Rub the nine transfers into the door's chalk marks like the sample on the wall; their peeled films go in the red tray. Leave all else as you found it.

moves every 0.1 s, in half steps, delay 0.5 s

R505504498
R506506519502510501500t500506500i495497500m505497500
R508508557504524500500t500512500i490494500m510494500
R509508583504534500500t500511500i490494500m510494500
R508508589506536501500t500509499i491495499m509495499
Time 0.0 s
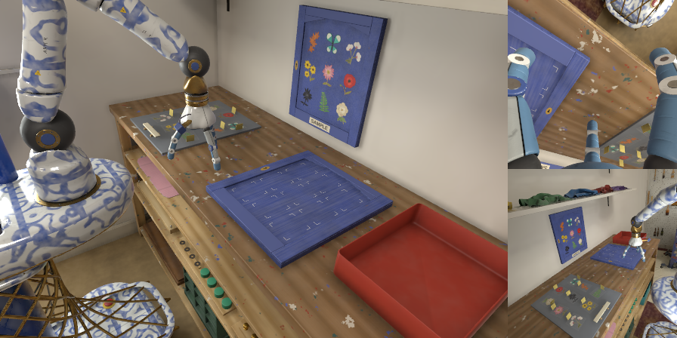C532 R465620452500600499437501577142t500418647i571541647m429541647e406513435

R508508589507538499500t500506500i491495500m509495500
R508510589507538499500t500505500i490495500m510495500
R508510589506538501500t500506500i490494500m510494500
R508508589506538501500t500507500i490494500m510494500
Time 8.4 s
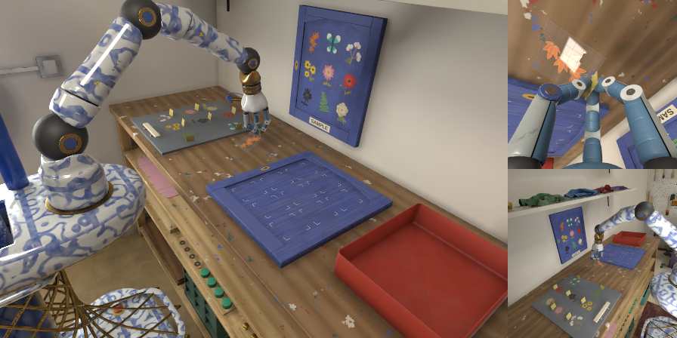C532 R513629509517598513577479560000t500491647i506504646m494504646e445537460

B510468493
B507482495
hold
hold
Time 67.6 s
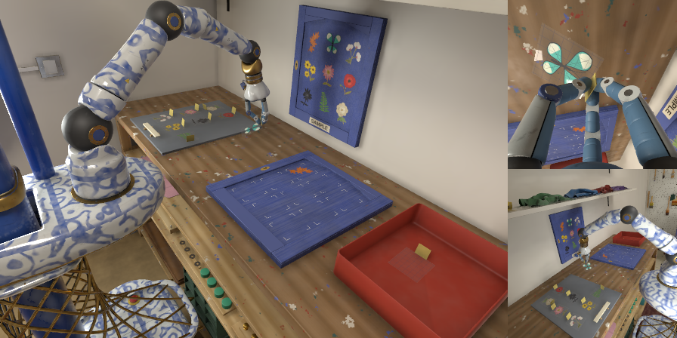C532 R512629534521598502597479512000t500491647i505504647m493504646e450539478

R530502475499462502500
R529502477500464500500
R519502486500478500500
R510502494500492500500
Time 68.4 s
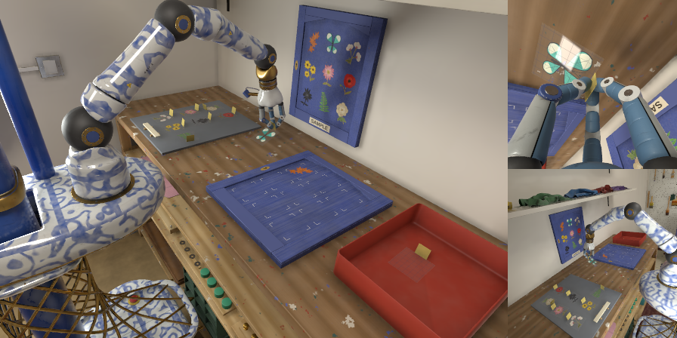C532 R521629524517598511579479558000t500491647i505504647m493504646e459538466

Rt500507496i493495495 B500484500
R507504499 B500473500
B499463499
B499454499
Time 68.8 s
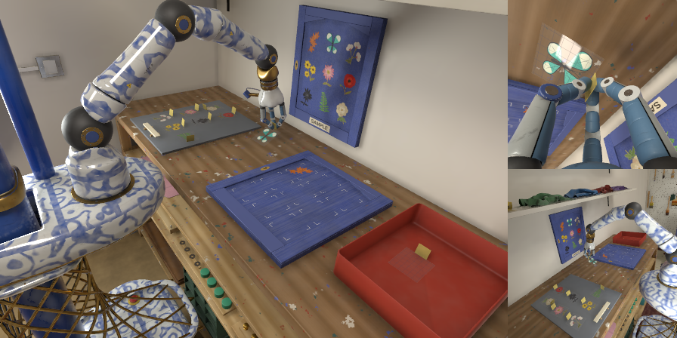C532 R521629524517598512579479558000t500491647i505504647m493505646e459538466

Rt500507497 B499446500
B501440503
B500437502
B498438501
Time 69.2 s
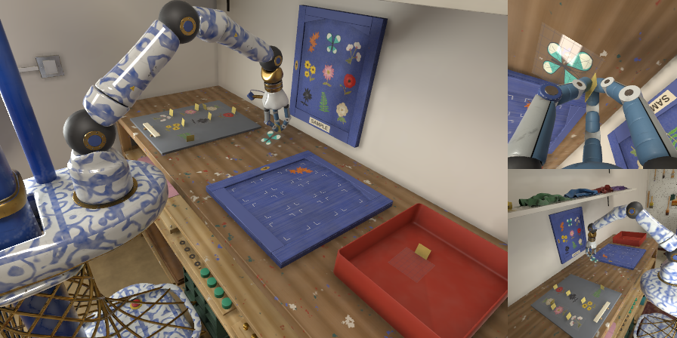C532 R527629516517598511579479558000t500491646i505504647m493505646e465538458

B498442499
B499448498
B499455498
B499464499
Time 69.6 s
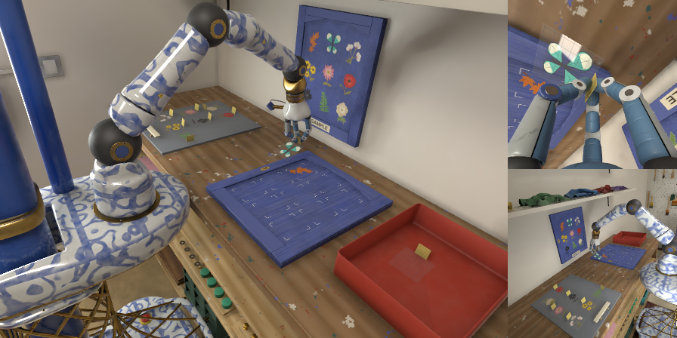C532 R542629498517598511579479557000t500491647i505504647m493505646e475534437

B500472497
B500481497
hold
hold
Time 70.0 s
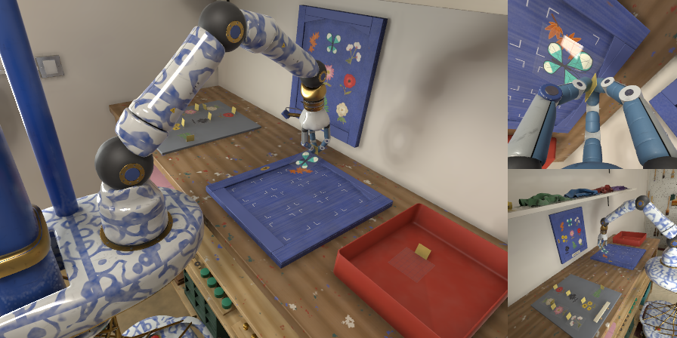C532 R555628476517598512579479558000t500491647i505504647m493505646e487533418

hold
hold
hold
hold
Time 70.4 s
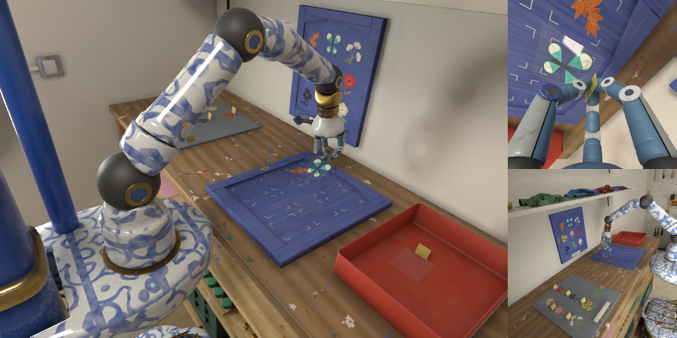C532 R559629471517598511579480557000t500491647i505504647m493505646e493536415

R521526491
R541550484
R548560483
R537554486500498500500
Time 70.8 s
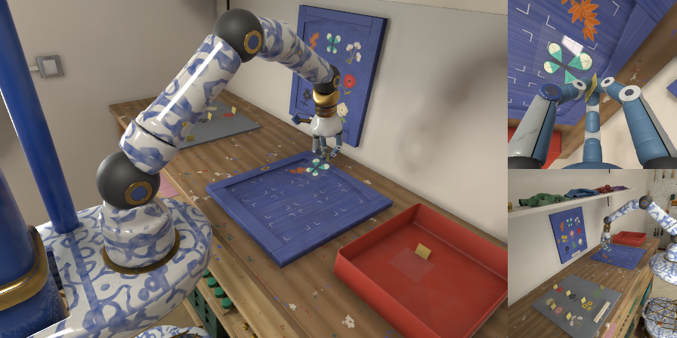C532 R559629472517598511579480557000t500491647i505504647m493505646e492536416

R522544494
R510536499
R502522501
hold
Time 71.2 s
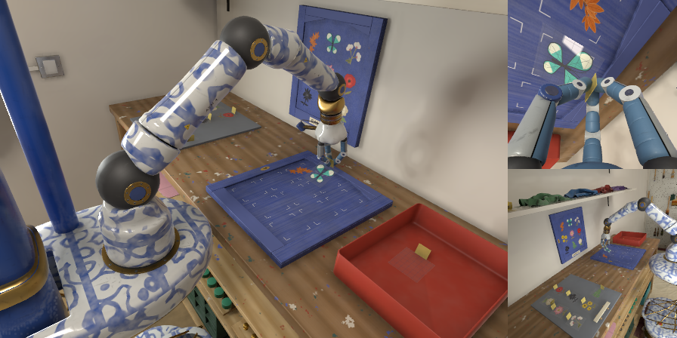C532 R566638469517598511579480557000t500491647i505504647m493505646e498542416

R500502500
hold
hold
hold
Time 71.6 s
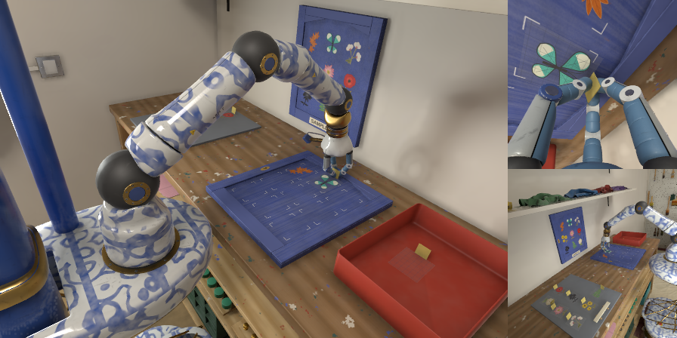C532 R568644469517598511579480558000t500491647i505505647m493505646e501546417

R498502499
hold
R498500499
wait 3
Rt500505497i494495496m505496496
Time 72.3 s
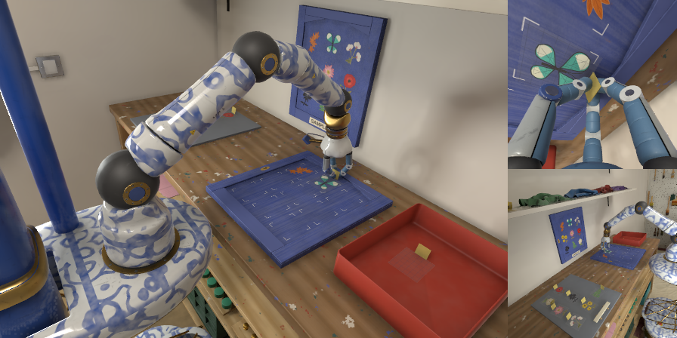C532 R568644469517598511579480558000t500491647i505505647m493505646e501546417

Rt500501498i499498498m501498498
Rt500496500i505501500m496501500
Rt500494500i507502500m495502500
Ri507503500
Rt500497500i505502500
Ri502501500
hold
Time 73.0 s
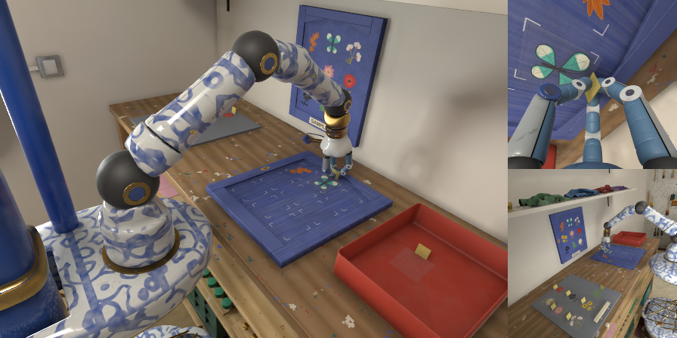C532 R568643469517598511579480558003t500490646i506505646m492506646e501546417

R500490500
R500468500
R500462500t500501500
R498480499
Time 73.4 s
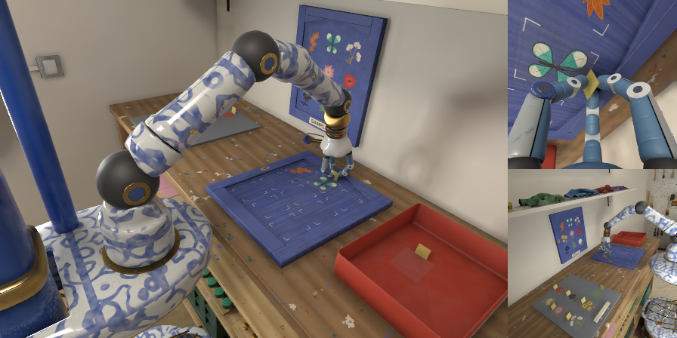C532 R568643469517598511579480558013t500485646i513507646m488508646e501546417

hold
hold
hold
R478506502492500511500
R460510503482500524500t500508497i490494495m509494495
